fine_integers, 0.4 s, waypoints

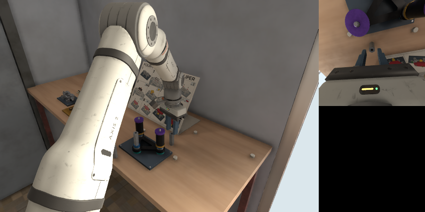R 624 191 82, 0 0 -100, 23 97 0, 33. Base. Camera 46 -217 571, 68 56 -47, 63 -78 -1
62444,19075,8173,-3679,-31170,-47,3290,0,0,0

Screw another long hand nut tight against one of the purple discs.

62426,19014,4562,-3814,-31143,-39,3290,6,1,6
